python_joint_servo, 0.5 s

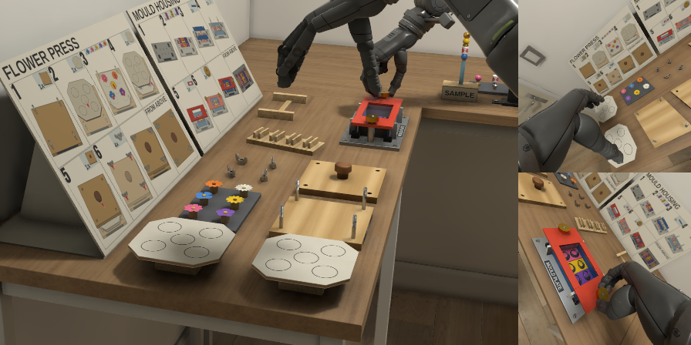R joints 121 82 -110 108 96 -53 -5, 489 -368 864, 0 0 -100, 87 50 0, 18, tips 14 31 124, 24 64 125, 6 63 125, -10 41 58, -21 40 53. L joints 121 64 -77 107 83 -91 42, 499 306 1059, 0 0 -100, -100 0 0, 96, tips 15 12 123, 21 -106 124, 4 -106 125, -13 -107 122, -28 -104 102. Torso joints 175. Base. Camera 333 1354 1340, 23 -90 -37, -97 -25 3
right.servo_j([2.106, 1.426, -1.923, 1.881, 1.680, -0.919, -0.095])
right.gripper.move(0.018)
right.move_thumb(0.014, 0.031, 0.124)
right.move_index(0.024, 0.064, 0.125)
right.move_middle(0.006, 0.063, 0.125)
right.move_ring(-0.010, 0.041, 0.058)
right.move_little(-0.021, 0.040, 0.053)
left.servo_j([2.119, 1.121, -1.337, 1.873, 1.455, -1.595, 0.737])
left.gripper.move(0.096)
left.move_thumb(0.015, 0.012, 0.123)
left.move_index(0.021, -0.106, 0.124)
left.move_middle(0.004, -0.106, 0.125)
left.move_ring(-0.013, -0.107, 0.122)
left.move_little(-0.028, -0.104, 0.102)
torso.move(0.175)
base.move(0.000, 0.000, 0.000)

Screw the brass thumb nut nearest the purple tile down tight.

right.servo_j([2.072, 1.339, -1.889, 2.106, 1.038, -1.262, 1.214])
right.gripper.move(0.002)
right.move_thumb(0.016, 0.048, 0.118)
right.move_index(0.022, 0.054, 0.122)
right.move_middle(0.006, 0.053, 0.121)
right.move_ring(-0.011, 0.042, 0.057)
right.move_little(-0.021, 0.041, 0.052)
